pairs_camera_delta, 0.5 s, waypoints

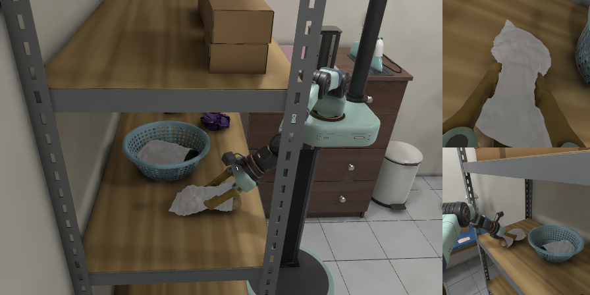R -28 124 981, -79 56 26, -15 -57 81, 36. Camera 673, 4 -85 -53

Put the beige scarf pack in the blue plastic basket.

position x=+2 y=-79 z=-45 rotation rx=-3.7 ry=+1.3 rz=+2.0 grip=-7
